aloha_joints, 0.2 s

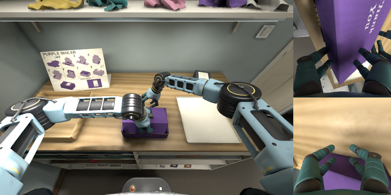R joints 82 15 -103 62 -74 59 -47, 558 -7 63, 1 34 -94, -3 -94 -34, 34, tips 18 -25 131, 19 26 131, -19 26 131, -19 -25 131. L joints 72 31 -87 121 -120 78 87, 387 -6 122, 22 -25 -94, 97 -3 23, 70, tips 18 47 130, 19 -39 131, -19 -34 131, -19 38 131. Torso joints 754. Base. Head 0 49. Camera 130 1 611, 66 0 -75, 0 -100 0
[1.249, 0.539, -1.517, 2.116, -2.090, 1.361, 1.524, 0.62, 0.018, 0.047, 0.130, 0.019, -0.039, 0.131, -0.019, -0.034, 0.131, -0.019, 0.038, 0.131, 1.436, 0.257, -1.803, 1.078, -1.299, 1.021, -0.818, 0.31, 0.018, -0.025, 0.131, 0.019, 0.026, 0.131, -0.019, 0.026, 0.131, -0.019, -0.025, 0.131, 0.754, 0.000, 0.000, 0.000, 0.000, 0.849]

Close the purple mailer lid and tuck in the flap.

[1.207, 0.530, -1.547, 2.058, -2.075, 1.326, 1.491, 0.50, 0.018, 0.032, 0.130, 0.019, -0.033, 0.131, -0.019, -0.028, 0.130, -0.019, 0.029, 0.131, 1.438, 0.243, -1.794, 1.047, -1.287, 1.039, -0.836, 0.31, 0.019, -0.025, 0.131, 0.019, 0.025, 0.131, -0.019, 0.026, 0.131, -0.019, -0.026, 0.131, 0.752, 0.000, 0.000, 0.000, -0.002, 0.847]
